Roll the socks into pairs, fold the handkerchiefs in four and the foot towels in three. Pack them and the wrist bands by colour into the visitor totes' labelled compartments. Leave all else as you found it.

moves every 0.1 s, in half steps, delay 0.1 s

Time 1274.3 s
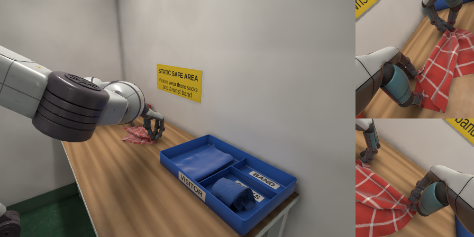C521 R471611474501600500576499565000t522549653i532564654m507562654e447532343 L441615521501600500400501503049t521477654i530407654m505407655e304563504

hold
Lt500501500
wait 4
Lt500501500
hold
hold
hold
Li500499501
Lt500501500
hold
hold
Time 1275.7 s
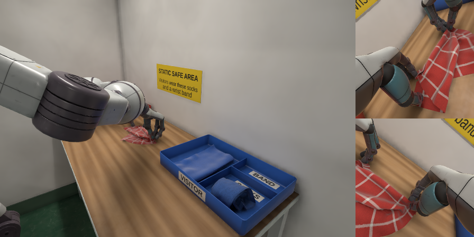C521 R471611474501600500576499565000t522549653i532564654m507562654e447532343 L441615521501600500400501503050t521477653i530408655m505407655e304563504

hold
hold
Li500498500
hold
hold
hold
Li500499500
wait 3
L500508500500500504500
Li500499499
hold
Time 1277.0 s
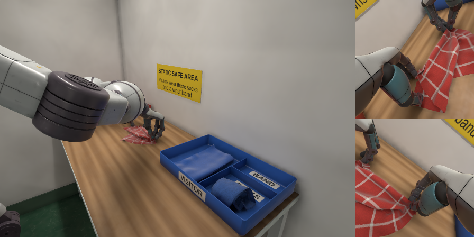C521 R472611474501600500576499565000t522549653i532564654m507562654e447532343 L441615521500600500400500503050t521478653i530407654m505407655e304563504

L498506500502500502500
L498506500t500499500
Li500499501
Lm501500500
Li500500501
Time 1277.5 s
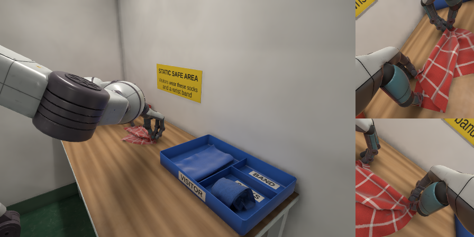C521 R472611474501600500576499565000t522549653i532564654m507562654e447532343 L441615521500600500400500503050t521477653i530406655m506407654e304563504

hold
L500508500
Lt500502500i500498500m499498500
L502508500t500506500i500493500m499495500
L504508500t500509500i500488500m500492500
Lt500511500i500484500m500490500
L504506498t500511500i500482500m500489500
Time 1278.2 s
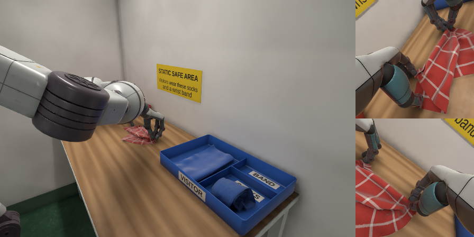C521 R471611474501600500576499565000t522549653i532564654m507562654e447532343 L442615521500600500400500503064t521484653i530400654m506400654e305563504

L506508499t500511500i500481499m500488500
L506506499t500511500i500482498m500485500
L506506499t500511500i500489499m500481500
L506506499t500511500i500497501m500479500
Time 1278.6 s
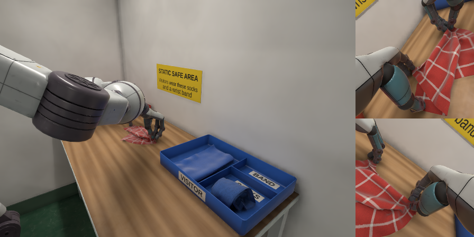C521 R471611474501600500576499565000t522549653i532564654m507562655e447532343 L442615521500600501400500503096t521498653i530376653m506387654e306563504

L506508499t500511499i500499501m500479498
L506508501t500509499m500481498
L506506501i500498500
L506504499i500498500
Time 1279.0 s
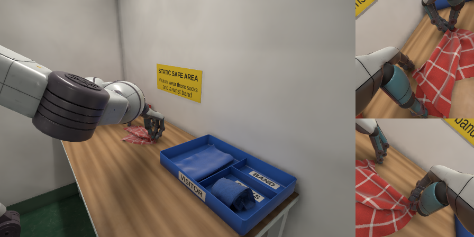C521 R472611474501600500576499565000t522549653i532564654m507562655e447532343 L444616521500600501400500503119t521512652i530373654m506361652e307563503

L506504499t501501500m500501501
L504506498m500504502
L504506500m500506502
L504508500m500507502
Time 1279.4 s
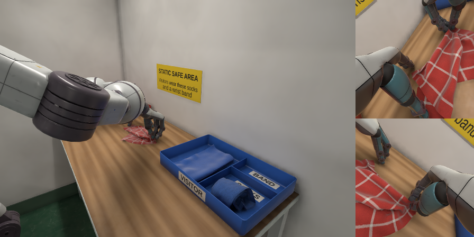C521 R472611474501600500576499565000t522549653i532564654m507562655e447532343 L445615521500600501400500503119t522513652i530371654m506360653e308563503

L504508500m500509502
L504508500m500509502
L504510500m500510501
L502510500m500510501
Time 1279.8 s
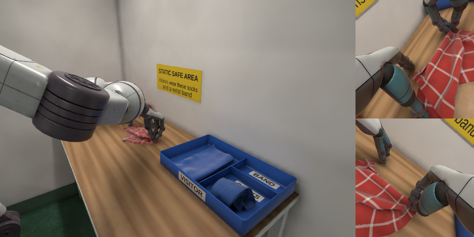C521 R472611474501600500576499565000t522549653i532564654m507562655e447532343 L446615521501600501400501503119t522513652i530371654m506365654e309563503

L502508498m500510501
L502508498m500509502
L502508500m500509502
L502510500
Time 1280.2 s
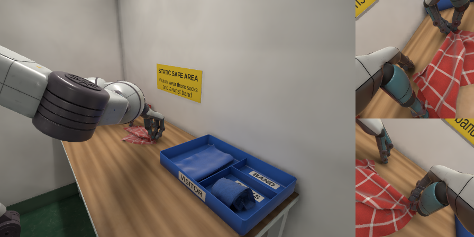C521 R471611474501600500576499565000t522549653i532564654m507562655e447532343 L447615521501600501400501503119t522513652i530371654m506370654e310562503

L502510500
L504508500
L504508500
L504508500
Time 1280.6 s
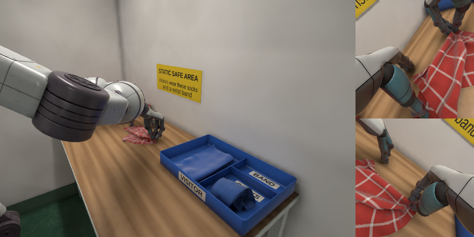C521 R471611474501600500576499565000t522549653i532564654m507562655e447532343 L448615521501600501400501503119t522513652i530371654m506374654e311562502

L502508500m499503501
L502508500m499501501
L504508500m500500501
L506508501t499500500m500498501
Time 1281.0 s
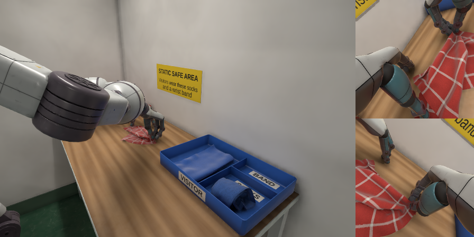C521 R471611474501600500576499565000t522549653i532564654m507562655e447532343 L449615521501600501400501503119t522513652i530371654m506376655e312562502

Lm500497501
L504508500m500494500
Lm500493500
Lm500492500
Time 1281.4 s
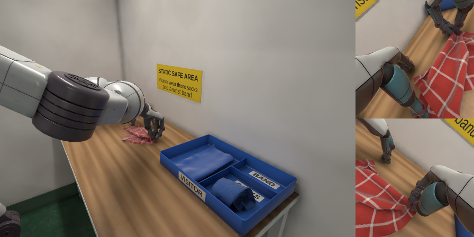C521 R471611474501600500576499565000t522549653i532564654m507562655e447532343 L450615521500600501400500503119t521513652i530371654m506376655e313562502

L502508500
Lm499494499
hold
hold
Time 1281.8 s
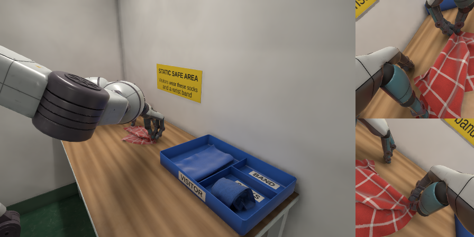C521 R471611474501600500576499565000t522549653i532564654m507562655e447532343 L450615521500600501400500503119t521513652i530371654m506370655e313562502

hold
hold
R500502500 L500500500i500501500m500499500
L500496500498502504500t500497501i500504501m500505500
L498492500t500493501i500507500m500509500
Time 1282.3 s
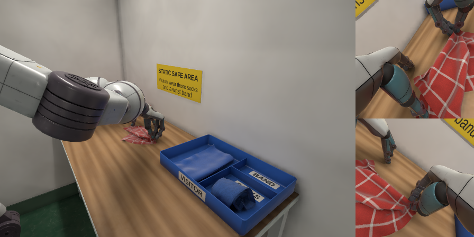C521 R471611474501600500576499565000t522549653i532564654m507562655e447532343 L450615521500600500400500503119t521513652i530374655m505368654e314561502

L498488498500502502500t500490501i500507499m500512500
L496486498500502500500t500490500i500506499m500511500
L494486497500504500500t500490500i500507499m500511500
L490492499t500490500i500508500m500511500
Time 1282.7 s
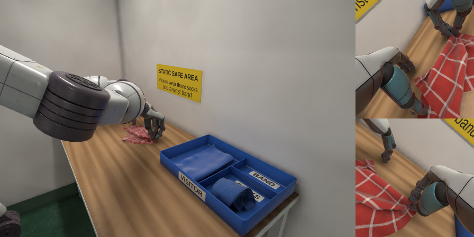C521 R472611474501600500576499565000t522549653i532564654m507562655e447532343 L449612521499600500400499505097t521501653i530384655m505383654e313561503

L488496497500502502500t500495500i500510500m500505500
L486500496500502500500t500496500i500505500m500505500
L485500494502504500500t500496500i500503500m500504500
L483502494502504500500
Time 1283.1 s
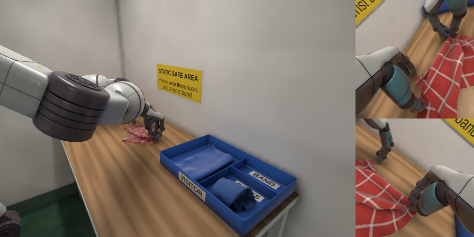C521 R472611474501600500576499565000t522549653i532564654m507562655e447532343 L447611520499600501400499507080t521493653i530393655m505392654e310561504

L485500494502504500500t500498500i500503500m500501500
L484500496t500492500i500507500m500503500
L484502496502504500500t500501500i500501500m501500500
L486506496t500501500i500498500
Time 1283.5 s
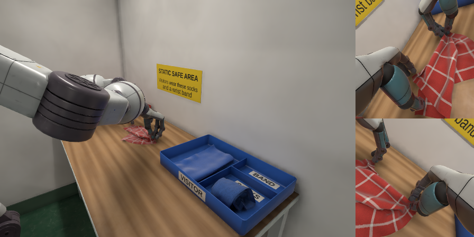C521 R472611474501600500576499565000t522549653i532564654m507562655e447532343 L443611519499600502400499509070t521487653i530398655m506395654e307561505

L488508497500504500500t500502500m500499500
L490510499
L494510499
L496510500500502502500
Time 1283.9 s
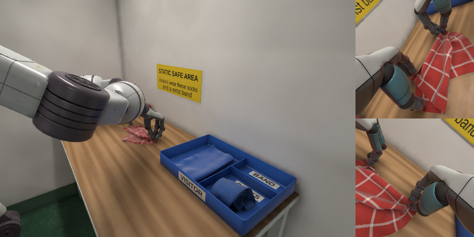C521 R472611474501600500576499565000t522549653i532564654m507562655e447532343 L441612518499600503401499512074t521489653i530395655m506394654e305562505

L498510500
hold
hold
hold
